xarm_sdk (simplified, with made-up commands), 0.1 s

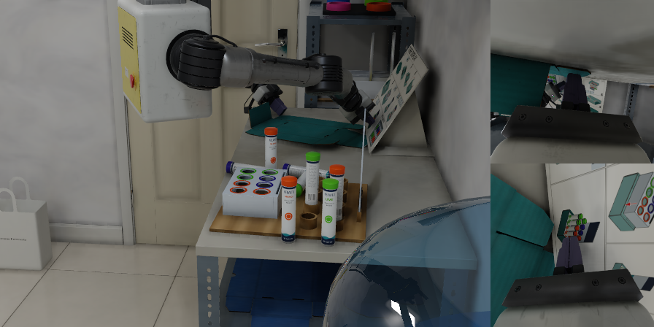R 701 154 918, 73 24 -64, 69 -22 69, 0. L 511 440 892, 44 -65 -62, 83 56 0, 0. Base. Camera -374 -1730 1528, 31 89 -34, 94 -33 0
right.set_servo_cartesian([701.1, 153.9, 917.7, 132.9, -19.1, 91.6])
right.set_gripper_position(0)
left.set_servo_cartesian([510.9, 440.5, 891.8, 179.9, 51.8, 124.0])
left.set_gripper_position(0)
base.move(0.0, 0.0, 0.0)

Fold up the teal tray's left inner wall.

right.set_servo_cartesian([704.7, 150.6, 916.7, 132.8, -19.0, 91.4])
right.set_gripper_position(45)
left.set_servo_cartesian([511.8, 439.7, 892.0, 179.6, 51.9, 123.8])
